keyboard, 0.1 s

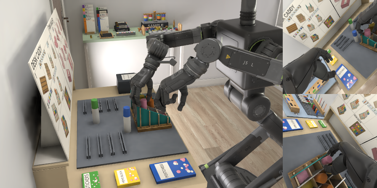R -3 540 1047, 0 100 -2, -75 -1 -66, 39, tips 15 20 125, 23 74 125, 6 73 125, -10 40 65, -21 39 59. L 89 437 799, 0 100 0, 100 0 -6, 36, tips 15 -21 125, 24 -72 125, 7 -72 126, -10 -40 66, -22 -39 59. Base. Camera 676, -1 44 90, 100 2 0

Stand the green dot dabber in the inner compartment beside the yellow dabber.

R> r3 x1
